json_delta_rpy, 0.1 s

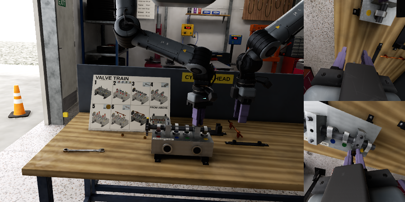R 233 81 154, 0 0 -100, -51 86 0, 12. L 275 231 201, 0 0 -100, -100 0 0, 46. Base. Camera 1118 -81 495, -96 -3 -28, -5 100 4

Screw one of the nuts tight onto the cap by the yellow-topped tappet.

{"right": {"position": {"x": 0.7, "y": 0.2, "z": -0.1}, "rotation": {"roll": 0.0, "pitch": 0.3, "yaw": -11.4}, "grip": 0.00}}
